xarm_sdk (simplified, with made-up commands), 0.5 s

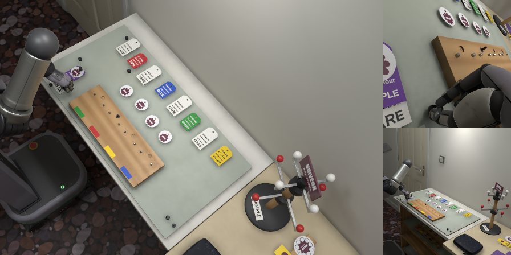R 315 -27 38, 0 0 -100, 50 -87 0, 0, tips 13 31 104, 14 47 105, 5 37 61, -8 34 54. Base. Camera 117 -827 1314, 35 26 -90, 76 -64 11
arm.set_servo_cartesian([314.8, -26.9, 38.4, 179.9, -0.2, 29.8])
arm.set_gripper_position(0)
arm.move_thumb(12.7, 30.6, 104.2)
arm.move_index(13.7, 46.7, 105.4)
arm.move_middle(5.3, 36.5, 61.3)
arm.move_ring(-8.3, 33.8, 54.4)
base.move(0.0, 0.0, 0.0)

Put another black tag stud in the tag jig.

arm.set_servo_cartesian([350.7, -74.7, 84.5, 179.9, -0.3, 16.1])
arm.set_gripper_position(2)
arm.move_thumb(12.9, 31.6, 104.4)
arm.move_index(13.8, 45.5, 105.4)
arm.move_middle(5.3, 36.5, 60.3)
arm.move_ring(-8.3, 33.8, 54.8)
base.move(0.0, -0.1, 0.0)
